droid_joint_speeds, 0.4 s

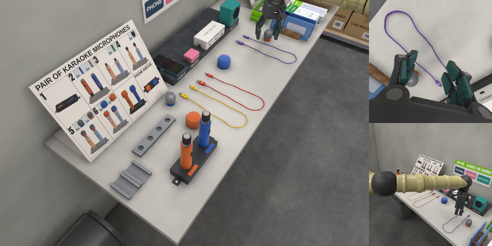R joints 99 38 62 41 112 81 -138, 974 -558 91, 1 0 -100, 68 73 0, 66. Torso joints 638. Base. Camera 426 440 815, 45 -42 -79, -67 -74 1

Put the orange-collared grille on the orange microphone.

[0.01, 0.01, 0.00, 0.03, 0.00, 0.00, 0.01, 0.41, 0.000, 0.136, -0.003, -0.117]
